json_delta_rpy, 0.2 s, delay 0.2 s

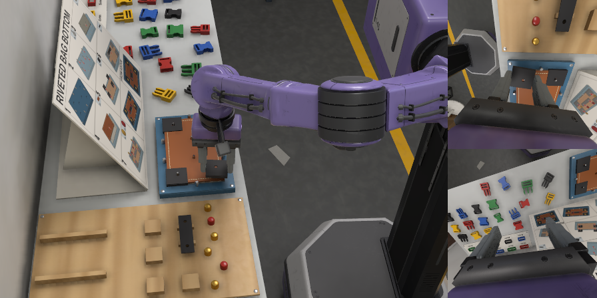R 598 -266 1104, 0 0 -100, 0 100 0, 94. L 481 161 915, 0 0 -100, 100 -8 0, 45. Base. Camera 510 1043 1848, -3 -70 -71, -100 4 1

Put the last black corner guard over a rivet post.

{"left": {"position": {"x": 0.3, "y": -0.8, "z": -1.0}, "rotation": {"roll": 0.1, "pitch": 0.0, "yaw": 0.6}, "grip": 0.37}}
